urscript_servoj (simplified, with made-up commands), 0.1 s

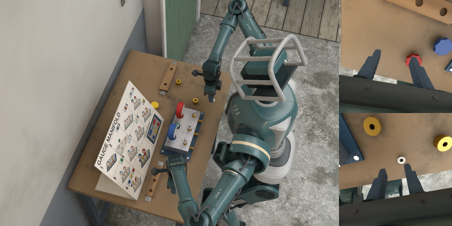R joints 100 58 -121 140 -98 72 -99, 258 -200 56, -11 1 -99, 0 -100 -1, 34. L joints 106 77 -125 137 -102 74 -114, 295 285 62, 0 0 -100, 8 -100 0, 56. Torso joints 386. Base. Camera 80 984 1784, 17 -51 -85, -95 -30 -1
right: servoj([1.7373, 1.0089, -2.1061, 2.4466, -1.7063, 1.2549, -1.7285])
right: rq_move(177)
left: servoj([1.8528, 1.3377, -2.1791, 2.3926, -1.7774, 1.2966, -1.9978])
left: rq_move(126)
set_torso([0.386])
set_base([0.000, 0.000, 0.0000])

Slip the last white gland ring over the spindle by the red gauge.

right: servoj([1.7066, 1.0471, -2.1397, 2.4374, -1.7545, 1.2450, -1.7645])
set_base([0.000, 0.000, 0.0004])
